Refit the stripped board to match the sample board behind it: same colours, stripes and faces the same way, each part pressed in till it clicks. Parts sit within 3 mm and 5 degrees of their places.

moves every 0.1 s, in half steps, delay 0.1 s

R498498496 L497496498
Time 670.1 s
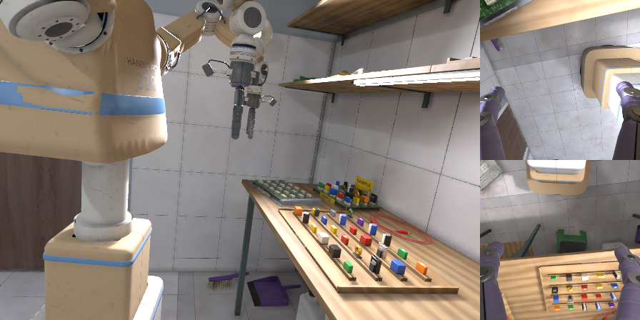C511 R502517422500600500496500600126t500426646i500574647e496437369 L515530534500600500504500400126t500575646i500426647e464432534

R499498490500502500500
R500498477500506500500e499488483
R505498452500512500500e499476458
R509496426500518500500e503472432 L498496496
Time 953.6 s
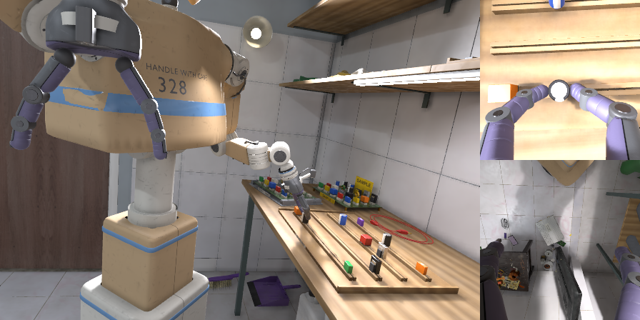C511 R463517334500600500598500518126t500426646i500574647e415441311 L570589494551586508515500401023t500519646i500480647e491540531

Lt500487495i500517493
Lt500480491i500528487
Lt500479490i500530485
L498496500t500479490i500531485
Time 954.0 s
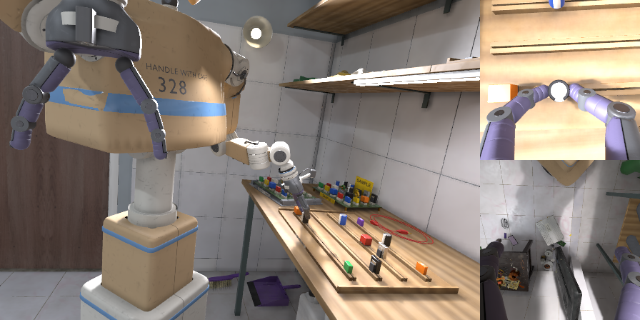C511 R463517334500600500598500518126t500426646i500574647e415441311 L570589494551586508515500401019t500517646i500481646e491540531

L500484500
L500468502
L500446502
L500430508
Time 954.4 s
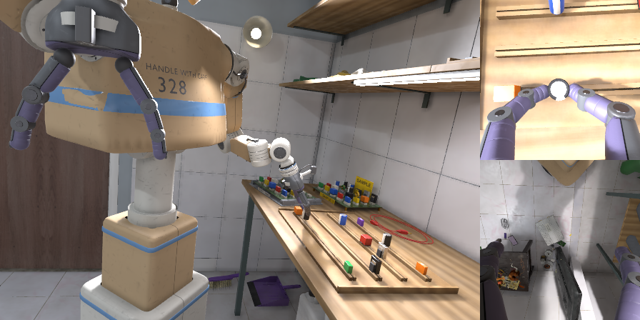C511 R463517334500600500598500518126t500426646i500574647e415441311 L570585494551586508515500401018t500516645i500482646e497538535

L501436526500498500500
L503454544500496500500
L511472572500496500500
L518482596500494500500e416574416
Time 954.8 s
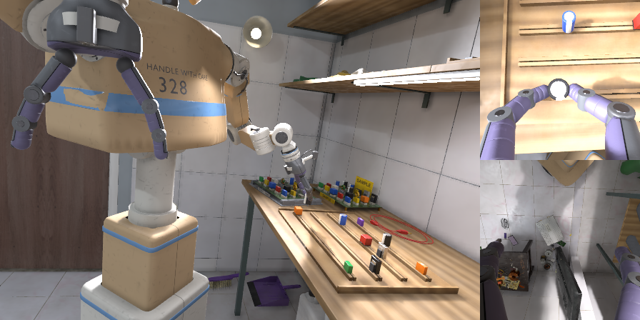C511 R464517334500600500598500518126t500426646i500574647e415441311 L571573500551586508516500401018t500516645i500482646e506529545

L516492612502492500500e428578379
L516494622504490500500e463564365
L510498624504490500500e503544374
L504502622504492500500e536524405
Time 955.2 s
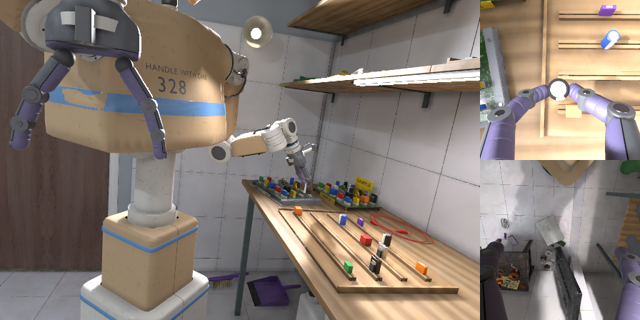C511 R463517334500600500598500518126t500426646i500574647e415441311 L575571523550586509521498402018t500516645i500482646e492545521

L500502616504492500500e555508451
L500500618504492502500e566498479
L498498616504492502500e570490489
L494500616502490502500
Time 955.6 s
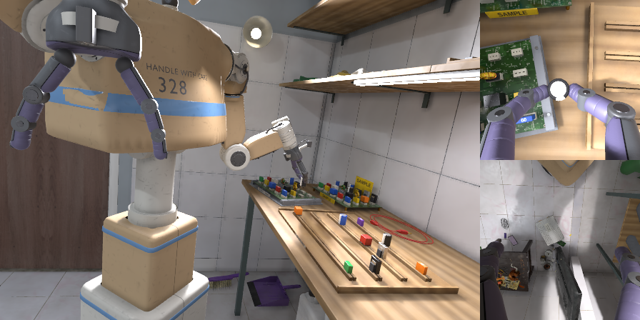C511 R463517334500600500598500518126t500426646i500574647e415441311 L575571547550586513525499403018t500516645i500482646e503548507

L488502614502490500500
L484502614502492500500
L482502614502492502500
L480502612502492502500
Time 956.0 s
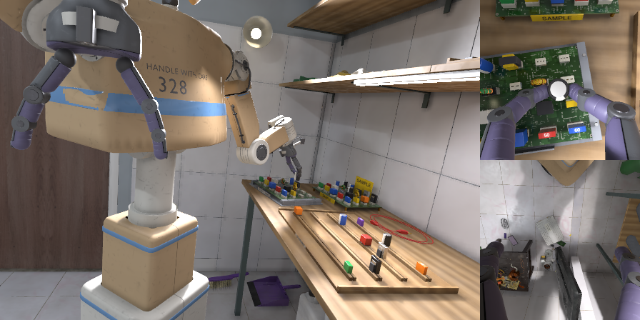C511 R464517334500600500598500518126t500426646i500574647e415441311 L573571571550585515531499405018t500516645i500482646e519543510

L476502612502492502500
L472504611500492502500
L470504609500492500500
L470504605502494500500
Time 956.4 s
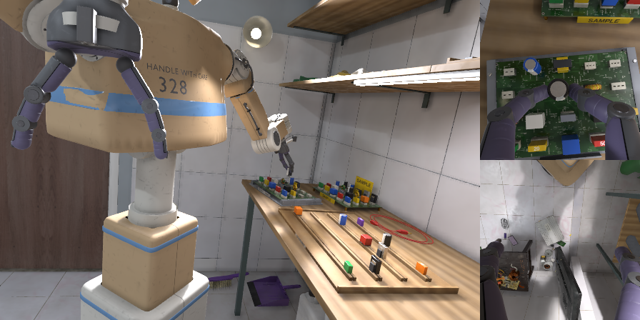C511 R464517335500600500598500518126t500426646i500574647e415441311 L569572595548586517536499407018t500516645i500482646e530533522

L472502593502494502500
L475500574502494502500
L483500552
L489498532
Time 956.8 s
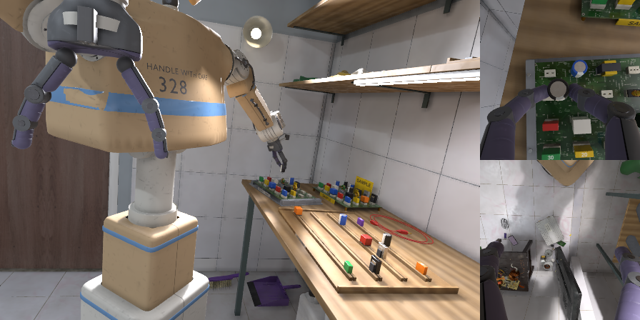C511 R464517335500600500598500518126t500426646i500574647e415441311 L564574613547586519539499408018t500516645i500482646e533522537

L494498516502498500500
hold
hold
hold
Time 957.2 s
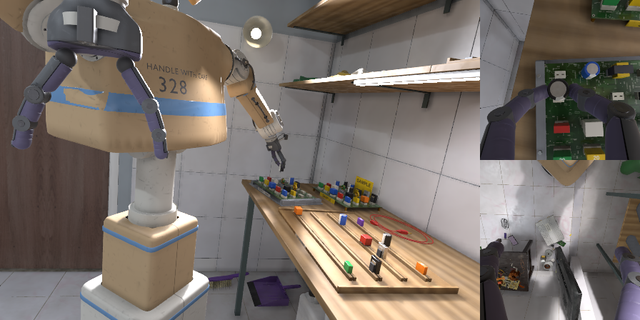C511 R464517335500600500598500518126t500426646i500574647e415441311 L563574616547586520540500408018t500516645i500482646e532519540

L506498502
L518502506
L528508511
L534516511
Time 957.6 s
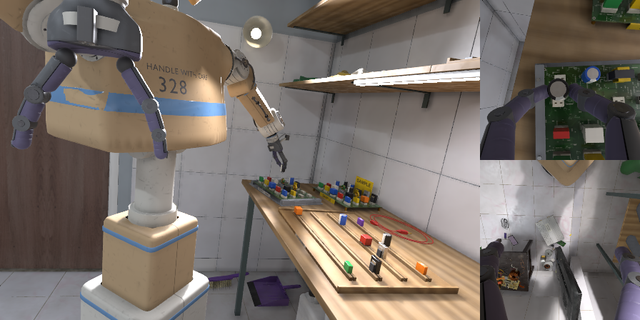C511 R464517335500600500598500518126t500426646i500574647e415441311 L566575617547586520540500408018t500516645i500482646e533518541

L524528508
L510538504
L500534500
L498522500
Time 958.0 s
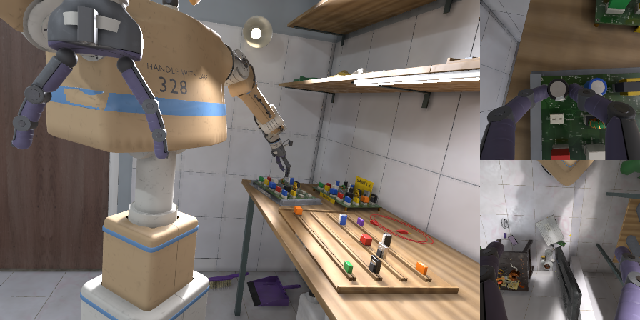C511 R464517335500600500598500518126t500426646i500574647e415441311 L570582619547586520540500408018t500516645i500482646e533515544

L498516500
L498514500
L498514500
L498518498
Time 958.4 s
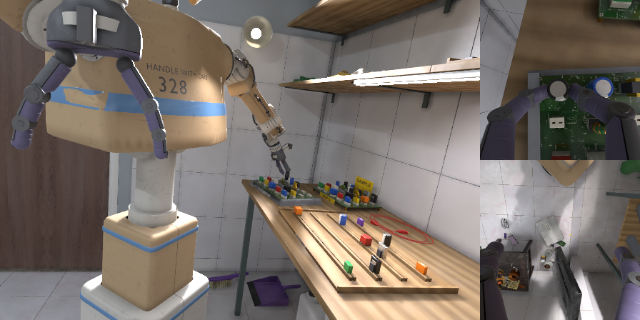C511 R464517334500600500598500518126t500426646i500574647e415441311 L571585619547586521540500408018t500517645i500482645e531515545

L498520498
hold
hold
hold
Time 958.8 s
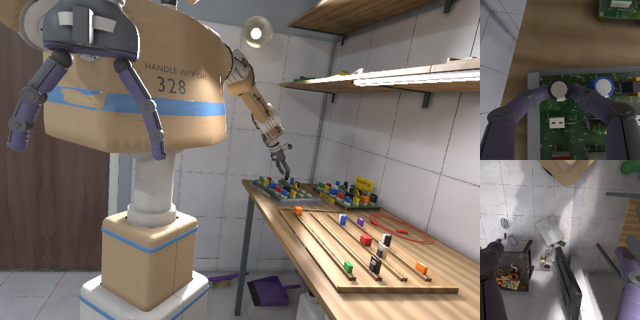C511 R463517334500600500598500518126t500426646i500574647e415441311 L571586619548585521540500408018t500517645i500483645e531515546

L498514498
L496508498t500478490i500528487
L498506498
hold
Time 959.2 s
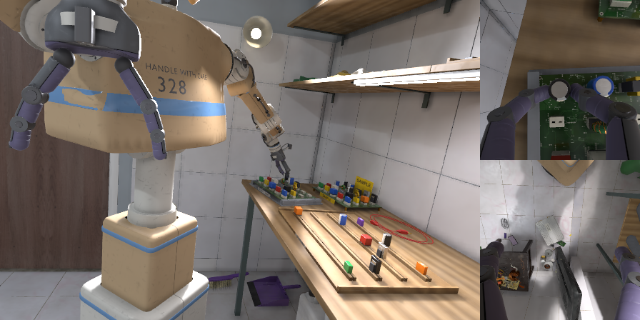C511 R463517334500600500598500518126t500426646i500574647e416441311 L570585619548585521540500408018t500518645i500483645e531515545

hold
hold
L498498498
L498486498
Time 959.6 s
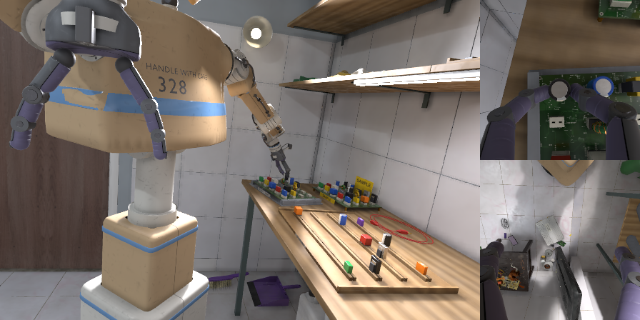C511 R463517334500600500598500518126t500426646i500574647e415441311 L570585619547586521540500408018t500518645i500483645e531515545

L498466500
L496446500
L492446496
L486456492
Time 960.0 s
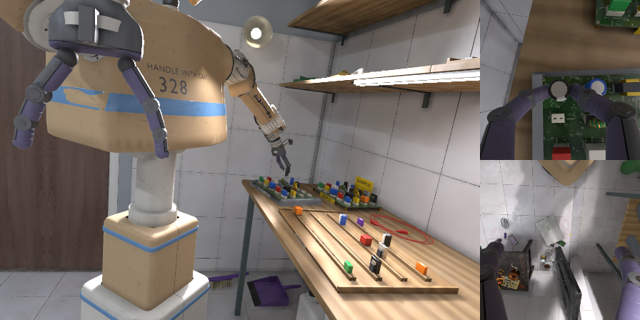C511 R464517335500600500598500518126t500426646i500574647e416441311 L570578619547586521540500408018t500517645i500483645e533515543

L474472491
L464486489
L468496489
L478496490
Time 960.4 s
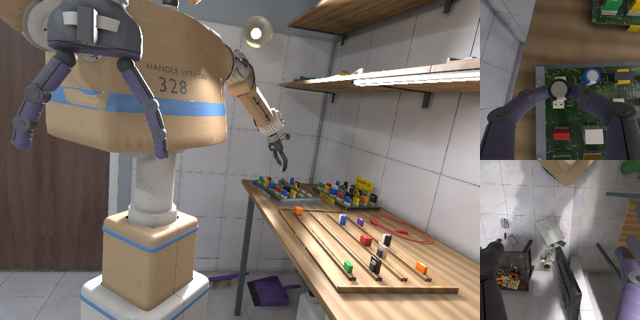C511 R464517335500600500598500518126t500426646i500574647e415441311 L565574617547586521540500408018t500517645i500483645e533518541

L486496494500500500500
hold
hold
hold
L502498488500502500500t500481492i500526489
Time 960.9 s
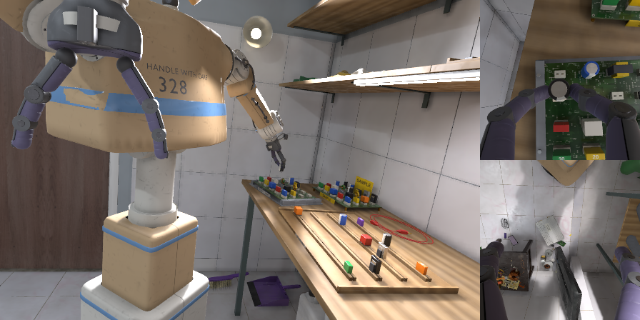C511 R464517335500600500598500518126t500426646i500574647e415441311 L563574616547586521540500408018t500517645i500483645e532520539

L505498470t500482493i500524490
L511498444500506500500t500483494i500522491
L516498422500508500500t500484494i500521491
L522498404500510500500t500485494i500520492
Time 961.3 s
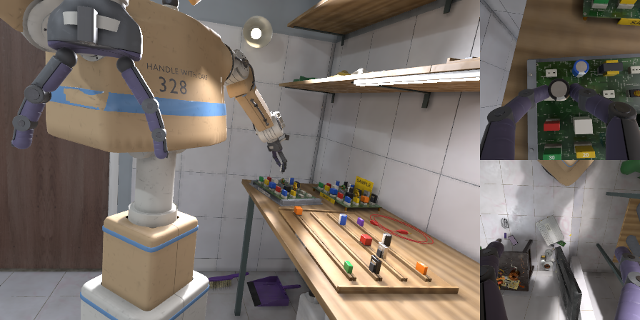C511 R464517335500600500598500518126t500426646i500574647e415441311 L564574610547586520538500408019t500518646i500482645e533524534

L524496394498510498500
L522496390498512498500t500486494i500519492
L520496388498512498500i500519493
L516498386498512500500
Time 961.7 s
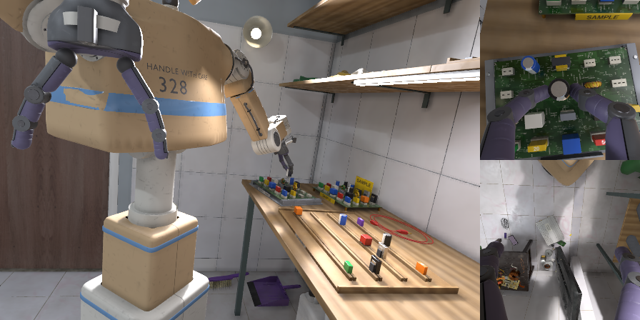C511 R464517334500600500598500518126t500426646i500574647e416441311 L569573588549586517532501405019t500518646i500482645e529535519

L514498388498512500500t500486495e443540449
L510498390498512498500e439534457
L506498390498512498500e437528459
L502498386498512500500e433524459
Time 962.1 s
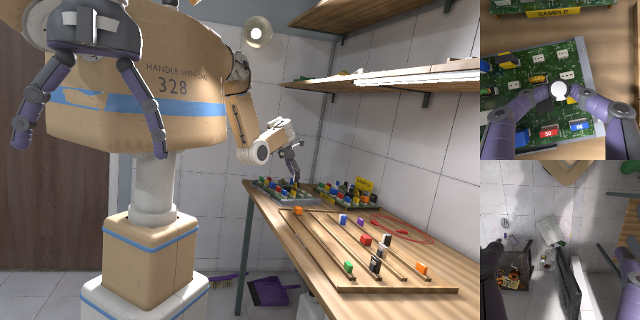C511 R463517334500600500598500518126t500426646i500574647e415441311 L573573565550586513524501403019t500518646i500482646e517544507

L500500388498512500500e433518461
L496504386498512500500e433514461
L492508390498512498500e435510463
L488508392498510498500e435506469
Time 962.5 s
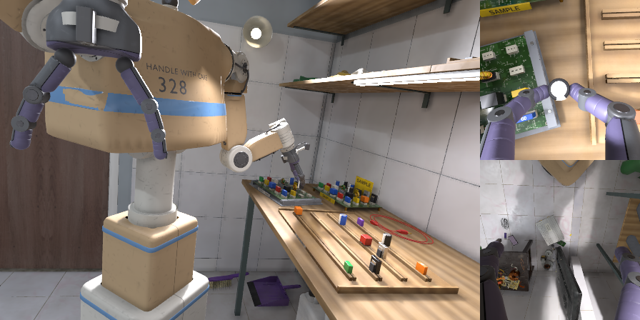C511 R463517334500600500598500518126t500426646i500574647e415441311 L573574540550586509516501401019t500518646i500482646e502548500

L488506392498510500500
L486502392500512500500
L484500394500512498500
L482496396498512498500
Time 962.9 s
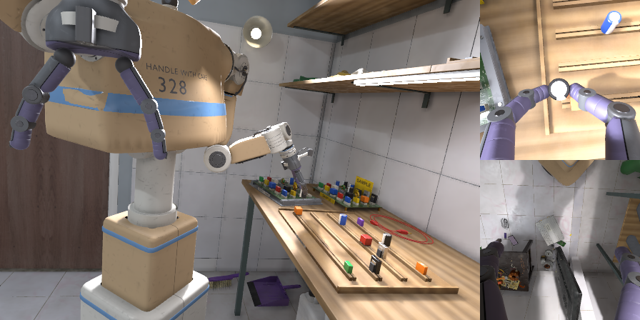C511 R463517334500600500598500518126t500426646i500574647e415441311 L571576517551586506509501400019t500518646i500482646e487549499

L482498402498510498500
L482514420498510500500
L485526442496510500500
L493526462
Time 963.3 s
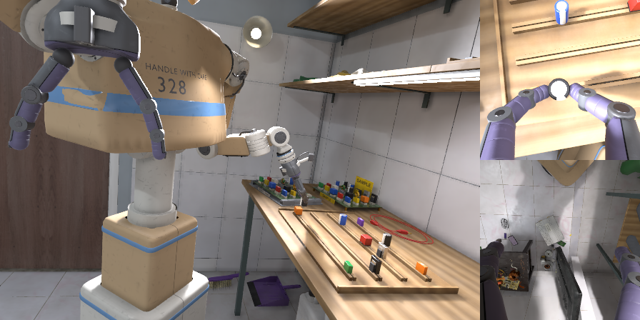C511 R463517334500600500598500518126t500426646i500574647e415441311 L567578498552586503503502400019t500518646i500482646e481542525

L496520480498504500500e464518423
L494512494e471514435
Le485506470
hold
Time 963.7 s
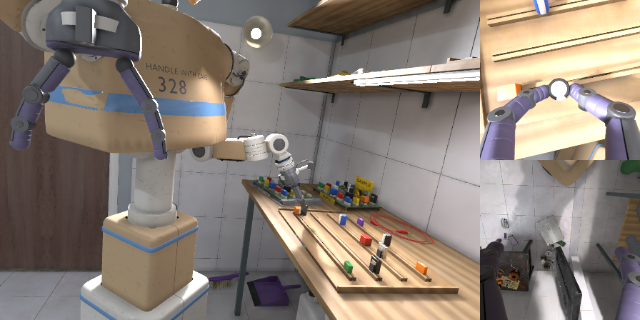C511 R463517334500600500598500518126t500426646i500574647e416441311 L566583493551586500499500400019t500518646i500482646e476545514

hold
hold
L500498502
hold
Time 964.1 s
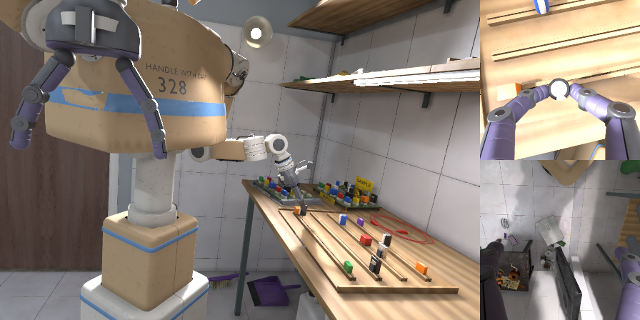C511 R463517334500600500598500518126t500426646i500574647e415441311 L566583493551586500499500400019t500518646i500482646e476545513

hold
Le488496504
hold
Le488496506
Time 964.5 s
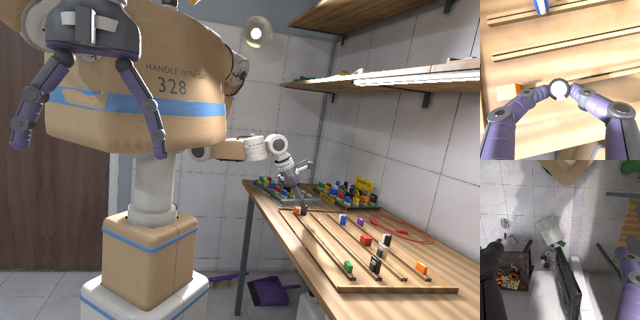C511 R463517334500600500598500518126t500426646i500574647e415441311 L567583493551586500499500400019t500518646i500482646e475545514

L506500502
L516508506
L520514502
L514518502
